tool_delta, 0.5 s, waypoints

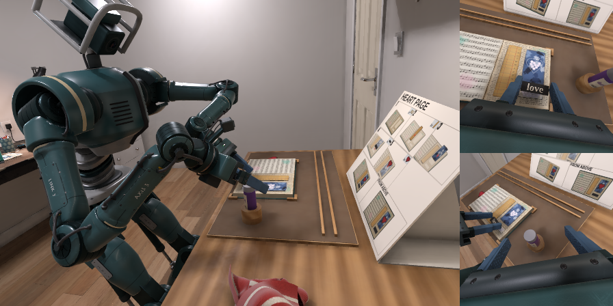R 7 267 586, 61 66 45, 60 0 -80, 110. L 13 326 769, 69 69 -23, -31 -1 -95, 55. Base. Camera 399, -4 32 95, 99 11 0

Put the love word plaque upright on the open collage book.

R500500500 L489495500505499497492 B500500500
